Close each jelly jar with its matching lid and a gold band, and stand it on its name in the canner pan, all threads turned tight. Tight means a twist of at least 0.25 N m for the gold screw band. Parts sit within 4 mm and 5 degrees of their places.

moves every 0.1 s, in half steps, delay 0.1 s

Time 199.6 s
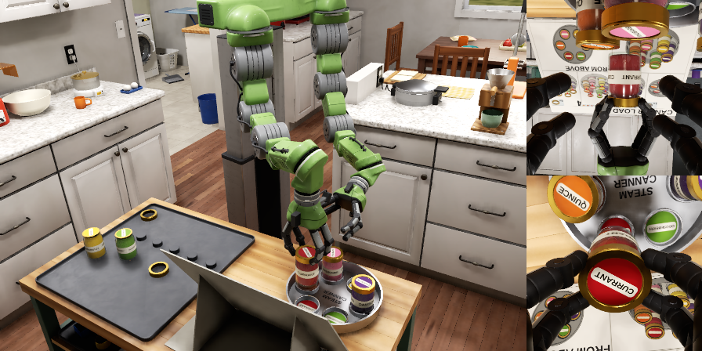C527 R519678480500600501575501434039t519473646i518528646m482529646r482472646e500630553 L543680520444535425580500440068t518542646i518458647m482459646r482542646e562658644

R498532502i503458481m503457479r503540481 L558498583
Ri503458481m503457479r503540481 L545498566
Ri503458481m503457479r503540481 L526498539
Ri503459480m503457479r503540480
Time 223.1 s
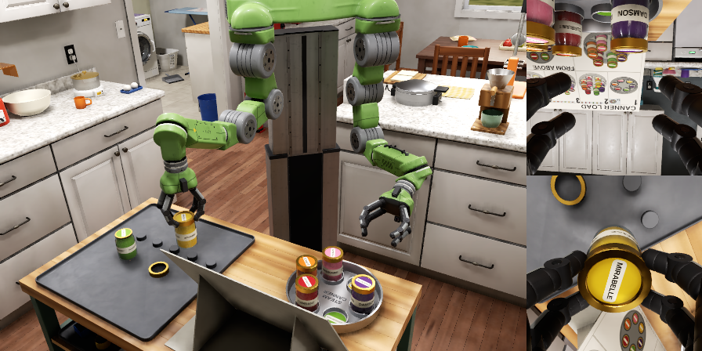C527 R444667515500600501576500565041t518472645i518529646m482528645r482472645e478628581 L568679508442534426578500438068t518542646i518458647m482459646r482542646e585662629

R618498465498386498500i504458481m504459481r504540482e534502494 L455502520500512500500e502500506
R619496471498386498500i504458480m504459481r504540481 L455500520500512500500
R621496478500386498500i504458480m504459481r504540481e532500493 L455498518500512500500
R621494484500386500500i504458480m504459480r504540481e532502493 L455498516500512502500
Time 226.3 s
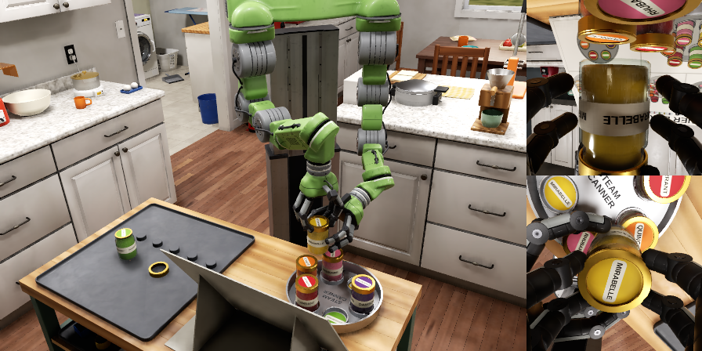C527 R529667504500600500405500468041t518472645i518529646m482528645r482472645e502624574 L530680505427534441563500423055t518536647i518464647m482464647r482536646e587662619

R500496502500506500500i505458480m505459481r505540481 Lt500494499i500510498m500510498r500489498
R500496504500518500500i505458480m505459481r505540481 Lt500483495i500526492m500527492r500473492
R500496504500532500500i505458480m505459480r505540481 Lt500471490i500541483m500542483r500458483
R498498502500556500500i505458480m505459480r505540481 Lt500469489i500543482m500544481r500455481
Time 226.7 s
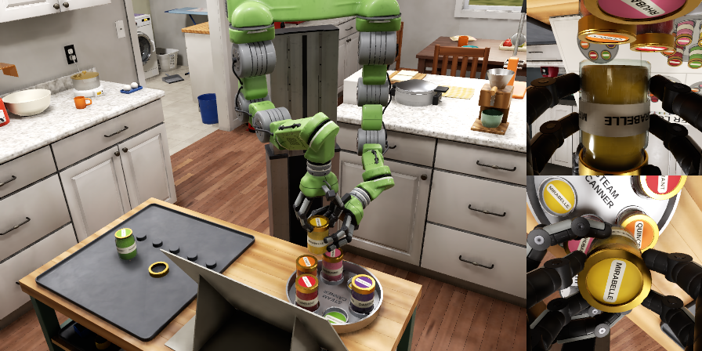C527 R529667505500600500402500480041t518472645i518529646m482528645r482472645e502625574 L530680505427534441563500422049t518533646i518467646m482467646r482534646e587662619

R498498502498580500500i505458480m505459480r505540481 Lm500544481
R500496502498602500500i505458480m505459481r505540481e500514496
R500496504500616500500i505458480m505459481r505540481e500506496
R500498504500624500500i505458480m505459480r505540481e500500496
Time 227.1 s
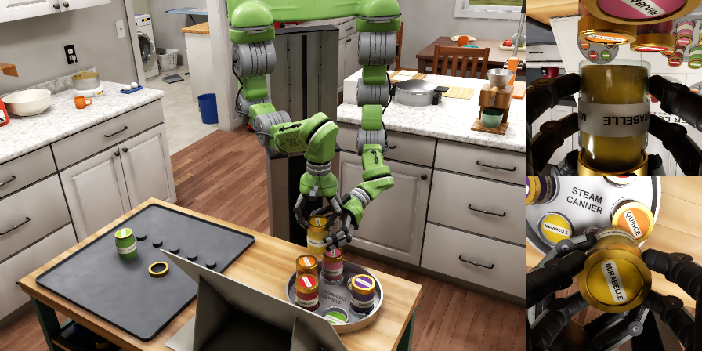C527 R529667505500600500411500545041t518472646i518529646m482528645r482472645e502628573 L530680505427535441563500422049t518532646i518467646m482467646r482533646e587663619

R500498504500626500500i505458480m505459480r505540481e500498498
R500498504500624500500i505458480m505459480r505540481e500498498 L500498502
R500498504500624500500i505458480m505459480r505540481e500500498
R502498504500626500500i505458480m505459480r505540481e500500498
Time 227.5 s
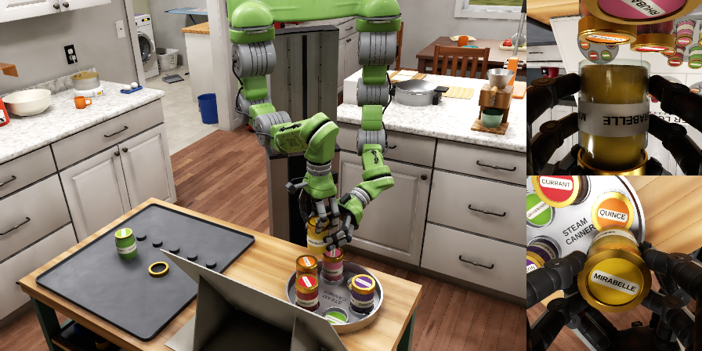C527 R529667505500600500478500598041t518472646i518529646m482528645r482472645e502628573 L530680506427535441563500422049t518532646i518467646m482467646r482533646e587663619

R502498502500626500500i505458480m505459480r505540481e500500498
R502498502500624500500i505458480m505459480r505540481e500500496
R502498504500624500500i505458480m505459480r505540481e500500496
R502498504500626498500i505458480m505459480r505540481e500498498
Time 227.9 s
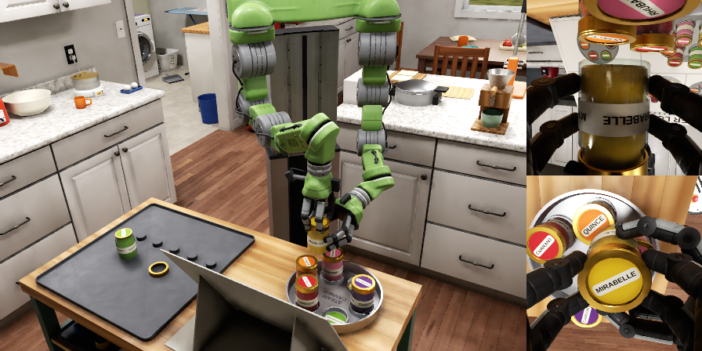C527 R529667505499600500561500579041t518472646i518529646m482528645r482472645e503628573 L530680505427535441563500422049t518532646i518467646m482467646r482533646e587663619

R502498502500626498500i505458480m505459480r505540481e500496498
R502498502500626498500i505458480m505459480r505540481e500496496
R500498502500624500500i505458480m505459480r505540481e500498496
R500498502500614500500i505458480m505459480r505540481e500500496
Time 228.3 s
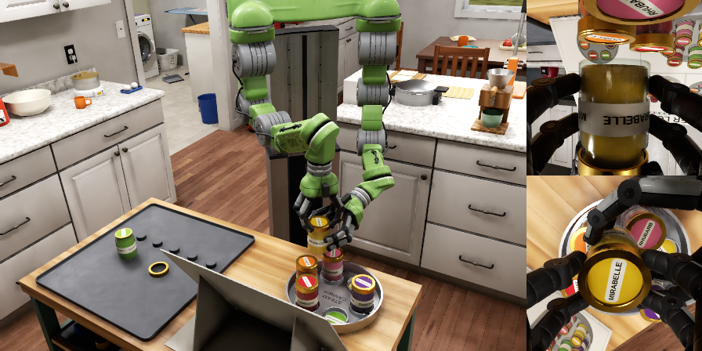C527 R529667505500600500600500502041t518472646i518529646m482528645r482472645e503627573 L530680505427535441563500423049t519532646i518467646m482467646r482533646e587663619

R502498502500600498500i505458480m505459480r505540481e500500496
R502496502500582498500i505458480m505459480r505540481
R500496502500568498500i505459480m505459480r505540481e500498498 Le500502498
R500496502500552500500i505459480m505459480r505540481
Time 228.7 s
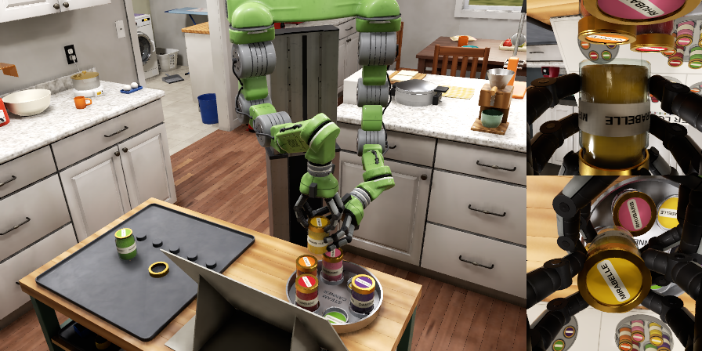C527 R529667505500600500584500446041t518472646i518529646m482529645r482472645e503628573 L530680506427534442562500422048t518533646i518469645m482468645r482534647e587663619

R500498502500540500500i505459481m505459481r505540482 Li500540484m500542483r500455480
R500496502500498500500i505458481m505459481r505540482 L500498502500500500500
Ri505459481m505459481r505540482 Lt500469488i500538486m500540485r500454479
Ri505458480m505460481r505539482
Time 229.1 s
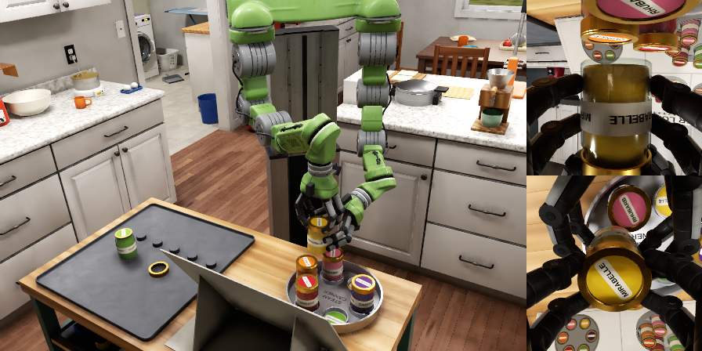C527 R529667504499600501580501440042t518471646i518529646m482528645r482473645e503627573 L530680506425534443560500420048t518533646i518469645m482468645r482535647e586663618

Ri505457479m505460481r505538482 Lt500470489i500540484m500541484
R500498504i505457479m505461481r505538482
Ri505458479m505461481r505538482 Lt500473491i500537486m500539486r500458483
Ri505458479m505460481r505538482 Lt500487497i500518496m500519496r500480495
R500496502498502498500i505457479m505461481r505538482 Lt500501500i500500501m500500501r500500501
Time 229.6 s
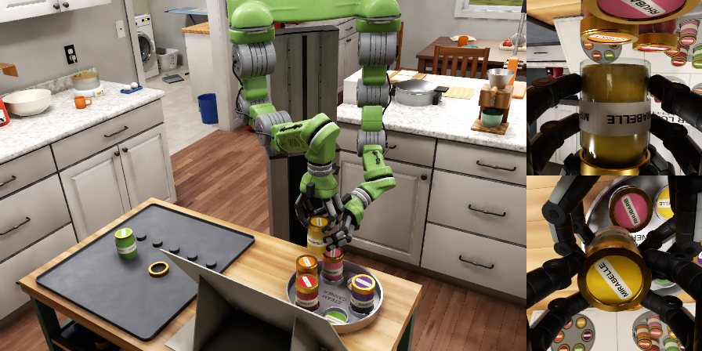C527 R529667505499600501581501441042t518471646i518529646m482528645r482473645e503627573 L530680506426535443561500421048t519533646i518468645m482468645r482534647e587663618

Ri505457479m505461481r505538482 Li500499500m500499500r500501500
Ri505457479m505461481r505538482 Lt500501500i500498500m500499500r500501500
Ri505457479m505461481r505538482 Lt500501500i500498500m500499500r500501500
Ri505457479m505461481r505538482 L500498504t500503500i500497500m500497500r500503500
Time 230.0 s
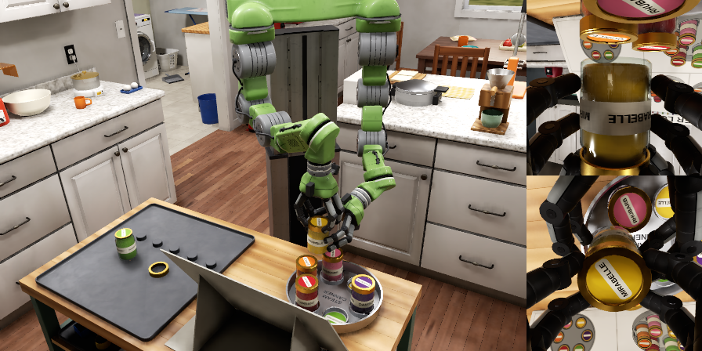C527 R529667505500600500580500440042t518471646i518529646m482528645r482473645e503628573 L530680506426534442561500421054t519536646i518466646m482465646r482537647e587663618

Ri505457479m505461481r505538482 L517498517t500507500i500492500m500492500r500506499
R500494502i505457479m505461481r505538482 L544500536t500507500m500493500
R510494492500490500500i505457479m505461481r505538482 L574500545500496500500t500504501i500495501m500495501r500503500
R525496475500476500500i505457479m505461481r505538482 L592500542500492500500t500501500
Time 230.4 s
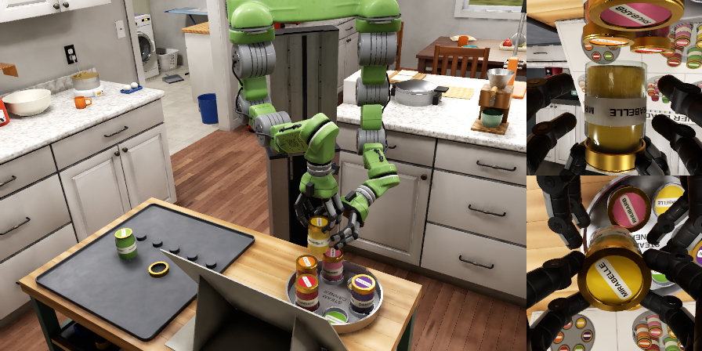C527 R530667504500600500581500442042t518471646i518529646m482528645r482473645e503627573 L538680511427535441562500422068t519543646i518459646m482458646r482542646e587663625

R548498458500456500500i505457479m505461481r505538482 L605498521500484502500t500499500
R568498447500440500500i505457479m505461481r505538482 L608498495500478500500
R584498464498430500500i505457479m505461481r505538482 L609498475500474500500
R594500494498426498500i505457479m505461481r505538482 L608498465500472500500
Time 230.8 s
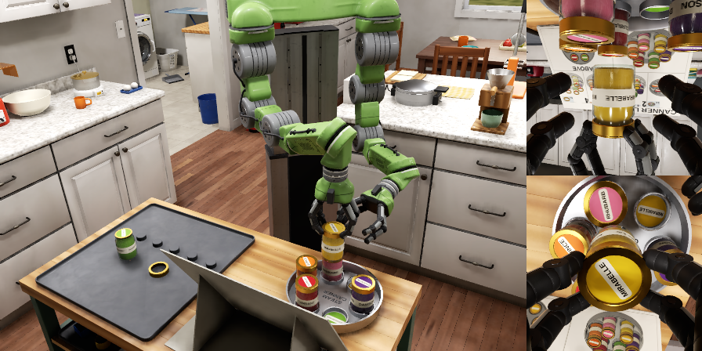C527 R542667495499600501597501476042t518471646i518529646m482528645r482473645e511623562 L560680511435534432572500431068t519542646i518458647m482458647r482542647e586663629

R585524518498426498500i505457479m505461481r505538482 L604498463500470500500
R563554525498426498500i505457479m505461481r505538482 L602494461498470500500
R535568522498440498500i505457479m505461481r505538482 L600496457498468498500
R514562511498458498500i505457479m505461481r505538482e504524508 L600496453500468498500
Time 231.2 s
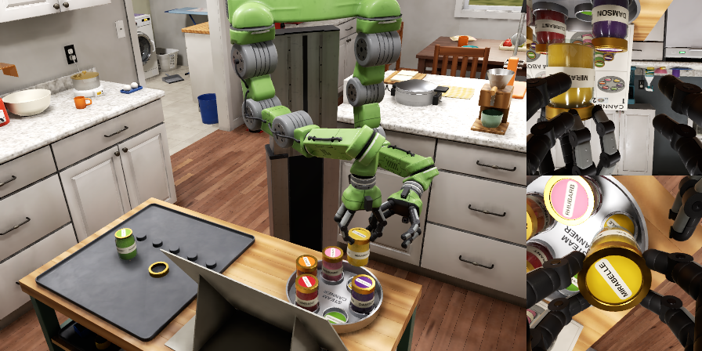C527 R555675498499600501598500521042t518471646i518529646m482528645r482473645e516624562 L579679503448534422583500445068t519542646i518458647m482458647r482542647e586663626

R502540502498478498500i505457479m505461481r505538482e500512504 L598496450500468498500
Ri505457479m505461481r505538482 L598496450500468500500
R498500502i505457479m505461481r505538482 L586498458500470500500
R498496504500500500500i505457479m505461481r505538482 L569496469500476498500
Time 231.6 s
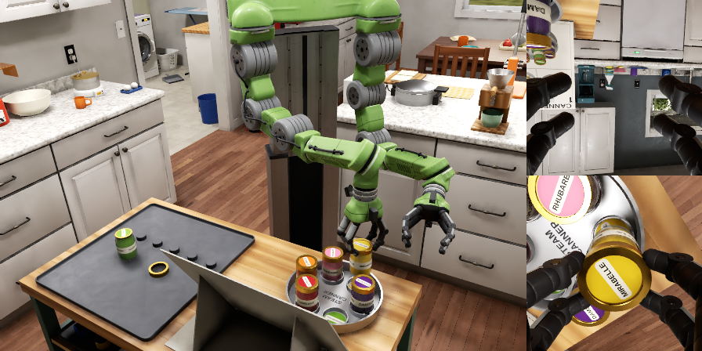C527 R557682498500600500594500534042t518471646i518529646m482528645r482473645e516627564 L601679492467534412594501465068t519542646i518458647m482458647r482542647e589663618

Ri505457479m505461481r505538482 L543496482500484498500
Rt499530488i505457479m505461481r505538482 L518496493
Ri505457479m505461481r505538482 L502498500
Ri505457479m505461481r505538482
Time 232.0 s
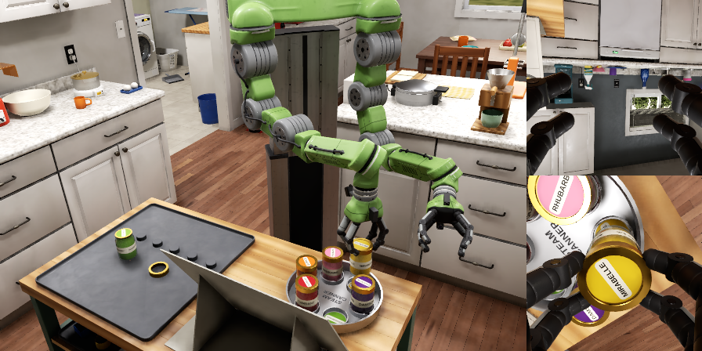C527 R557682498500600500594500534042t518471646i518529646m482528645r482473645e516627564 L608679489473534410596500472068t519542646i518458647m482458647r482542647e590663615

Ri505457479m505461481r505538482
Ri505457479m505461481r505538482
Ri505457479m505461481r505538482
Ri505457479m505461481r505538482 L498498502
Ri505457479m505461481r505538482
Ri505457479m505461481r505538482
Ri505457479m505461482r505538483
Ri505457479m505461482r505538483
R498502502i505457479m505461482r505538483
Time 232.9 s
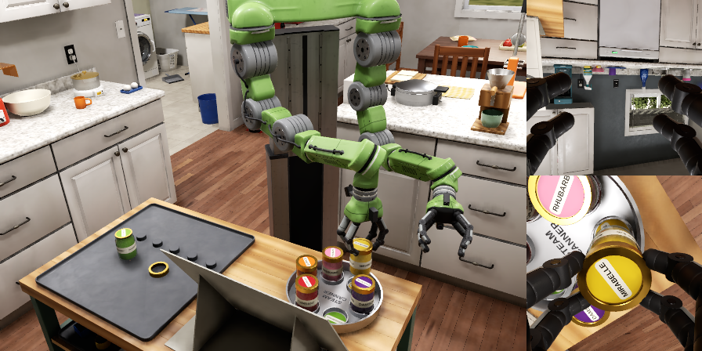C527 R557682498500600500594500534042t518471646i518529646m482528645r482473645e516627564 L607679489474534410596500472068t519542646i518458647m482458647r482542647e590663616

R498520502i505457479m505461481r505538482 L498498502
R498534500i505457479m505461482r505538483
R496538500i505457479m505461482r505538483
R498532500i505457479m505461482r505538483
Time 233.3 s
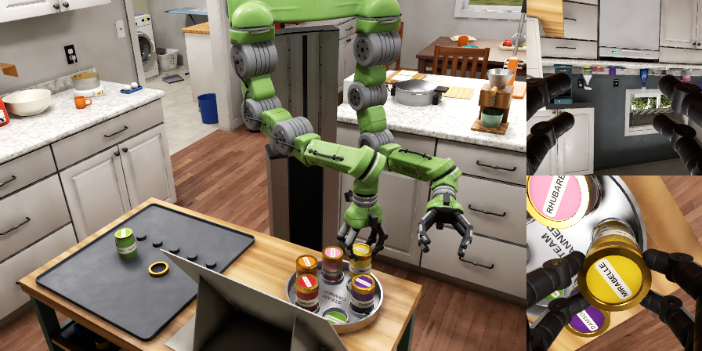C527 R557687498500600500594500534042t518471646i518529646m482528645r482473645e516629564 L607679489474534410596500472068t519542646i518458647m482458647r482542647e590663615

R498528502i505457479m505461482r505538483
R498522504i505457479m505461482r505538483
R498518504i505457479m505461482r505538483
R498512502i505457479m505461482r505538483
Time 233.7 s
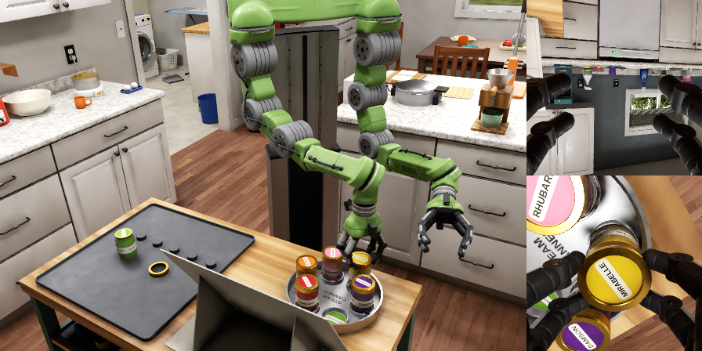C527 R556694498500600500594500534042t518471646i518529646m482528645r482473645e516632564 L607679489474534410596500472068t519542646i518458647m482458647r482542647e590663615

R498510502i505457479m505461482r505538483
R498506502i505457479m505461482r505538483
Ri505457479m505461482r505538483
Ri505457479m505461482r505538483
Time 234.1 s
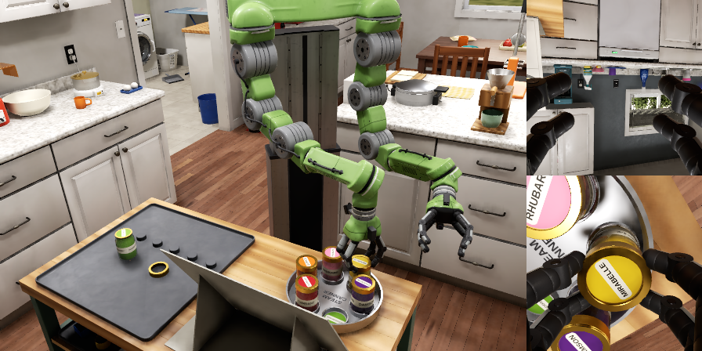C527 R556696498500600500594500534042t518471646i518529646m482528645r482473645e516633564 L607679489474534410596500472068t519542646i518458647m482458647r482542647e590663616

Ri505457479m505461482r505538483
Ri505457479m505461482r505538483
R498500502t499520493i503470489m503473490r503526491
Rt500505499i501492499m501493499r501507499
Rt500499500i500501500m500501500r500499500
Rt500499500i500501500m500501500
Rt500499500i500502500m500501500r500499500
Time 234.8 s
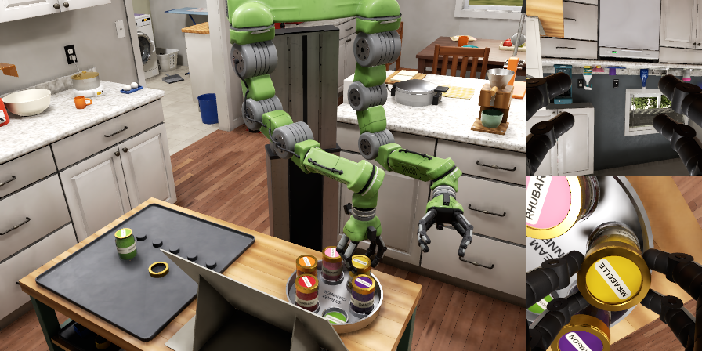C527 R556696498500600500594500534045t518469646i518530646m482529646r482471646e516633564 L607679489474534410596500472068t519542646i518458647m482458647r482542647e590663615

Rt500498500i500502500m500501500r500499500
Rt500494500i500506500m500507500r500493500
Rt500493500m500509500r500492500
Rt500495500m500507500r500492500
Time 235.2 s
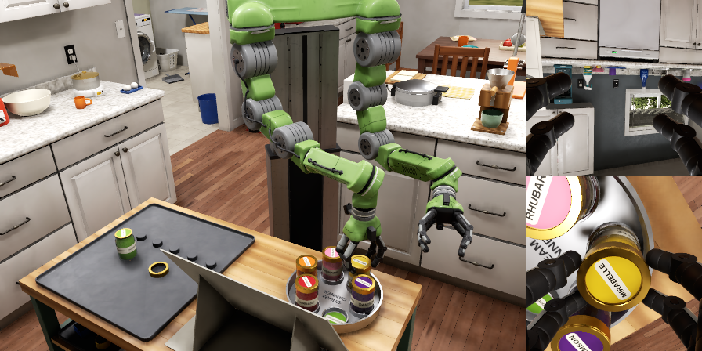C527 R556696498500600500594500534054t518465646i518535646m482533646r482467646e516633564 L607679489474534410596500472068t519542646i518458647m482458647r482542647e590663615

Rt500499501m500503501r500496501
Rr500499501
R498496502
Rr500501500
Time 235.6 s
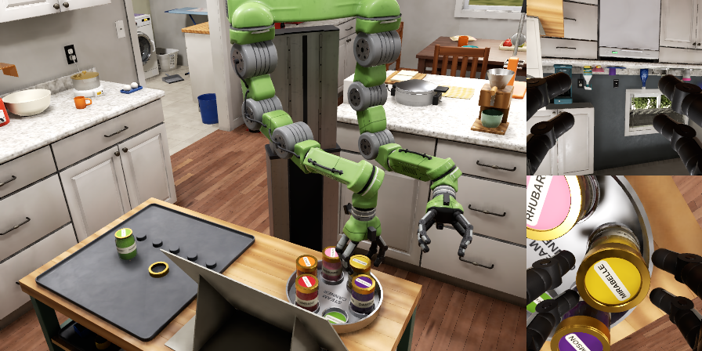C527 R556696498500600500594500534059t518462647i518538646m482538647r482461647e516633564 L607679489474534410596500472068t519542646i518458647m482458647r482542647e590663615

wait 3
R500496502
hold
R496490502
R488468503500498500500
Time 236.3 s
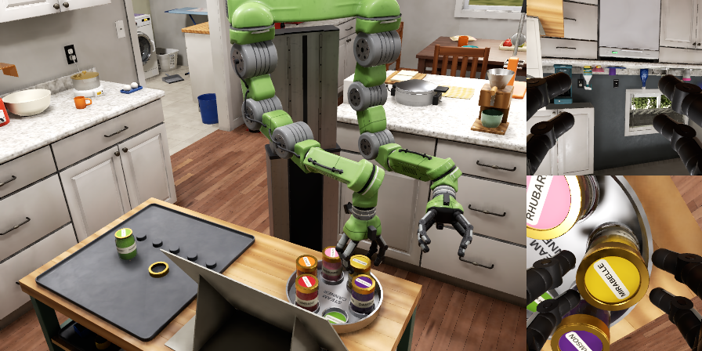C527 R557695498500600500594500534059t518462647i518538646m482538647r482462647e516633564 L607679489474534410596500472068t519542646i518458647m482458647r482542647e590663615

R470452507
R431456511500494500500
R397472517500492500500
R379486518500492500500
